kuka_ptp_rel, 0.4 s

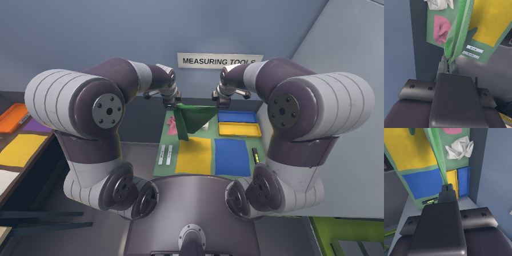R joints -10 2 15 105 -4 41 -77, 463 -134 1224, 30 1 -95, 95 0 30, 3. L joints -16 4 13 105 -8 40 -69, 464 89 1223, 31 0 -95, -95 0 -31, 8. Torso joints 828. Base. Head 0 56. Camera 21 -4 1692, 55 0 -83, 0 -100 0

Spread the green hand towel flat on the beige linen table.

R: PTP_REL {A1 0.34, A2 0.24, A3 0.10, A4 -0.14, A5 0.37, A6 -0.43, A7 -0.67}
R: GRIP(0.0)
L: PTP_REL {A1 -0.01, A2 0.57, A3 -0.07, A4 -0.57, A5 -0.02, A6 0.20, A7 0.00}
L: GRIP(4.5)
SET_base({forward -76.4, left 30.3, turn_left 5.00})
